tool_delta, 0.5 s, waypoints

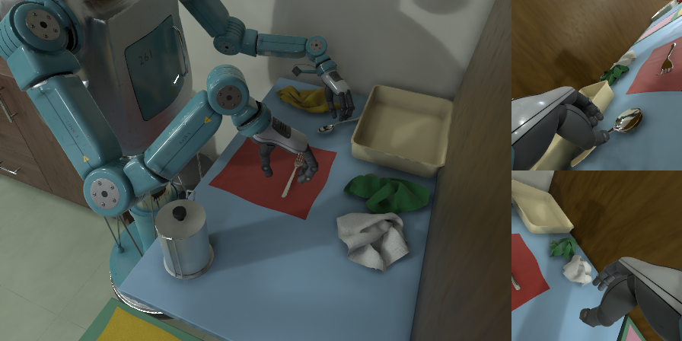R 58 550 560, 0 100 0, 99 0 -11, 49, tips 15 15 124, 21 79 125, 4 79 125. L 259 739 1007, 13 94 -32, -53 34 78, 20, tips 15 -29 124, 21 -65 125, 4 -65 125. Base. Camera 1582, 0 70 72, 100 0 0

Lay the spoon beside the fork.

R500500500500500500499t501500500i500500500m500500500 L493502516500500501492t501492498i500505499m500503499 B500500500
